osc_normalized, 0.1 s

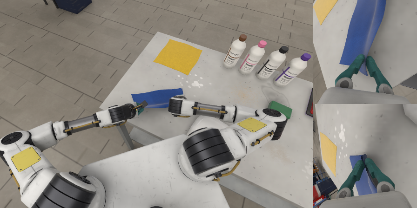R 368 -287 44, 44 -46 -77, -84 10 -54, 2. L 400 -67 43, 39 -58 -72, -84 11 -54, 2. Camera 5 -22 773, 47 -15 -87, -31 -95 0

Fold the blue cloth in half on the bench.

[-0.019, 0.004, -0.020, -0.004, -0.012, -0.004, 0.97, -0.019, 0.005, -0.020, -0.006, -0.012, 0.001, 0.97]
